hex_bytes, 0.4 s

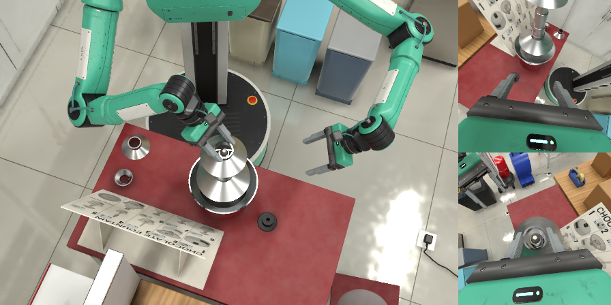R 9 1304 574, 55 75 -37, -55 0 -83, 50. L 248 1385 590, -72 70 -3, -3 0 100, 85. Camera 1683, 2 92 40, 100 -2 0

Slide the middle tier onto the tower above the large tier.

6907F898E800800800A538008008008008008003B1
